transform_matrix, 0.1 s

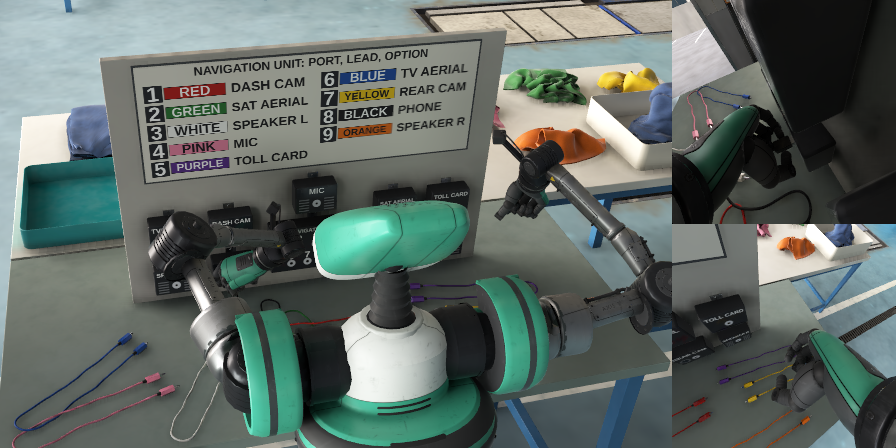R 459 -388 263, 11 40 -91, 62 -74 -26, 12, tips 17 28 106, 18 66 107, 6 43 75, -10 40 66, -21 39 60. L 606 172 60, 36 1 -93, -5 -100 -3, 12, tips 17 -28 107, 18 -65 108, 6 -45 63, -10 -43 56, -22 -42 51. Base. Camera -889 367 1272, 79 -23 -57, -25 -97 3
right matrix: 0.775 0.622 0.107 0.459 0.538 -0.740 0.404 -0.388 0.331 -0.256 -0.908 0.263; gripper: 0.012; thumb: 0.017 0.028 0.106; index: 0.018 0.066 0.107; middle: 0.006 0.043 0.075; ring: -0.010 0.040 0.066; little: -0.021 0.039 0.060
left matrix: 0.931 -0.052 0.362 0.606 -0.058 -0.998 0.007 0.172 0.361 -0.028 -0.932 0.060; gripper: 0.012; thumb: 0.017 -0.028 0.107; index: 0.018 -0.065 0.108; middle: 0.006 -0.045 0.063; ring: -0.010 -0.043 0.056; little: -0.022 -0.042 0.051
base: 0.000 0.000 0.000

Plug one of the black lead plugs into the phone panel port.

right matrix: 0.775 0.622 0.107 0.459 0.538 -0.740 0.404 -0.387 0.331 -0.256 -0.908 0.264; thumb: 0.017 0.027 0.106; index: 0.017 0.066 0.107; ring: -0.010 0.041 0.065
left matrix: 0.931 -0.052 0.362 0.606 -0.058 -0.998 0.008 0.172 0.361 -0.029 -0.932 0.061; gripper: 0.013; thumb: 0.017 -0.027 0.107; index: 0.017 -0.067 0.109; middle: 0.006 -0.044 0.066; ring: -0.010 -0.042 0.058; little: -0.022 -0.041 0.053
